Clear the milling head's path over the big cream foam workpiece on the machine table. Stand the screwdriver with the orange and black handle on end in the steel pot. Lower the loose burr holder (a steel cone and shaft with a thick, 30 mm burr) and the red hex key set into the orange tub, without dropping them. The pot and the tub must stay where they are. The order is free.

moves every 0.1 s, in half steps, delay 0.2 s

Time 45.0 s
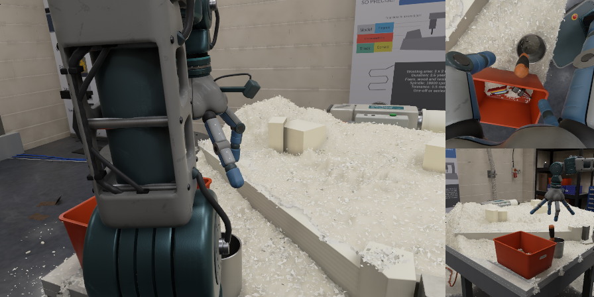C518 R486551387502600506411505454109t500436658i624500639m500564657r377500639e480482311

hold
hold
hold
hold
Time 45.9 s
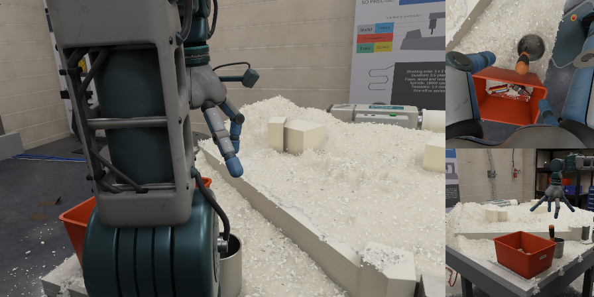C518 R486549387502600506411505454109t500436658i624500638m500564657r376500639e479482311

done
